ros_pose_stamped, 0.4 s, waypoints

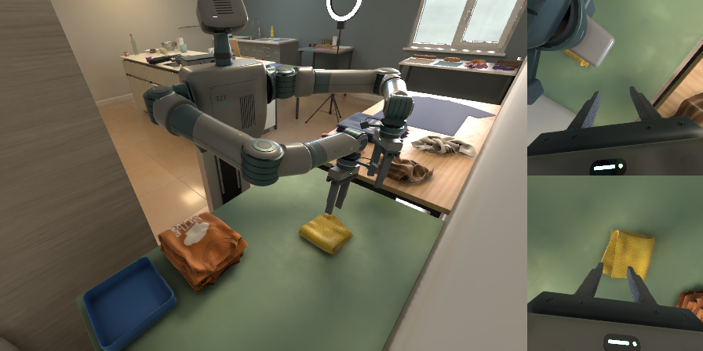R 486 193 86, 5 -19 -98, 19 -96 20, 56. L 515 349 173, 2 -11 -99, -82 56 -8, 70. Base. Camera 936 -346 699, -72 40 -57, 51 86 -4
right_pose: {position: {x: 0.4862, y: 0.1928, z: 0.0859}, orientation: {x: 0.990, y: 0.099, z: 0.015, w: 0.100}}
right_gripper: {position: 0.0556}
left_pose: {position: {x: 0.5146, y: 0.3492, z: 0.1728}, orientation: {x: 0.465, y: -0.884, z: 0.052, w: 0.016}}
left_gripper: {position: 0.0696}
base: {forward: 0.0000, left: 0.0000, turn_left: 0.000}

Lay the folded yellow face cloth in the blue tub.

right_pose: {position: {x: 0.4977, y: 0.1922, z: 0.0811}, orientation: {x: 0.990, y: 0.099, z: 0.014, w: 0.100}}
right_gripper: {position: 0.0575}
left_pose: {position: {x: 0.4882, y: 0.3696, z: 0.1884}, orientation: {x: 0.579, y: -0.814, z: 0.036, w: 0.013}}
left_gripper: {position: 0.0846}
base: {forward: -0.0001, left: 0.0002, turn_left: 0.000}
